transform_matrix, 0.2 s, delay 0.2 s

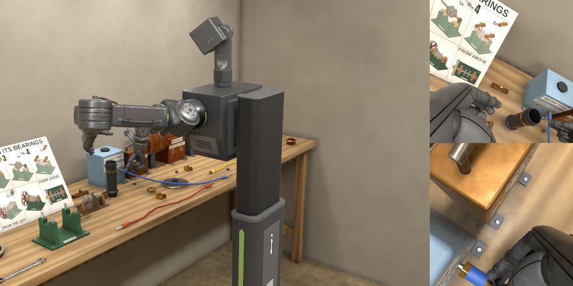R 597 -68 64, 21 69 -70, -4 -70 -71, 3, tips 12 25 106, 19 40 105, 6 42 106, -8 35 50, -18 34 46. L 462 203 293, 3 -89 -46, -75 -32 57, 81, tips 13 10 103, 18 -89 104, 3 -90 105, -11 -90 102, -24 -88 86. Base. Camera -976 1504 838, 55 -78 -28, -82 -58 1
right matrix: 0.977 -0.043 0.211 0.597 -0.179 -0.705 0.686 -0.068 0.119 -0.708 -0.696 0.064; gripper: 0.003; thumb: 0.012 0.025 0.106; index: 0.019 0.040 0.105; middle: 0.006 0.042 0.106; ring: -0.008 0.035 0.050; little: -0.018 0.034 0.046
left matrix: 0.658 -0.752 0.030 0.462 -0.329 -0.323 -0.887 0.203 0.677 0.574 -0.460 0.293; gripper: 0.081; thumb: 0.013 0.010 0.103; index: 0.018 -0.089 0.104; middle: 0.003 -0.090 0.105; ring: -0.011 -0.090 0.102; little: -0.024 -0.088 0.086
base: 0.000 0.000 0.000

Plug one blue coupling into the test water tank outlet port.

right matrix: 0.975 -0.043 0.216 0.610 -0.183 -0.704 0.686 -0.068 0.123 -0.709 -0.694 0.064; gripper: 0.000; thumb: 0.013 0.040 0.101; index: 0.018 0.037 0.104; middle: 0.005 0.036 0.103; ring: -0.008 0.035 0.052; little: -0.018 0.034 0.047
left matrix: 0.663 -0.749 0.027 0.464 -0.333 -0.327 -0.884 0.204 0.671 0.577 -0.466 0.292
